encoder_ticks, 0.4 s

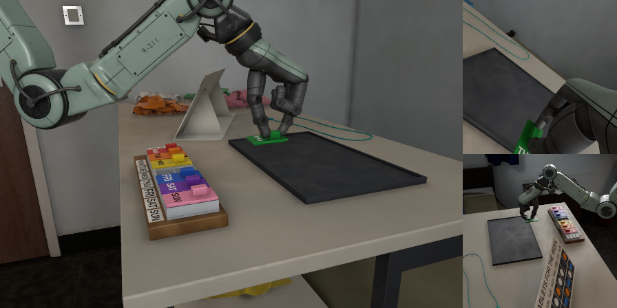R joints 21 23 101 16 -92 -22, 662 -148 91, -1 1 -100, 99 11 -1, 7, tips 19 38 149, 21 74 149, 8 54 76, -14 52 68. Torso joints 623. Base. Camera 448 -745 230, 20 94 -29, 98 -22 -3
2292,2314,3201,2235,1005,1794,7,19,38,149,21,74,149,8,54,76,-14,52,68,623,0,0,2048

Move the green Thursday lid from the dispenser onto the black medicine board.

2259,2355,3065,2219,1114,1795,0,21,53,144,23,61,145,8,54,76,-14,51,68,623,0,0,2048
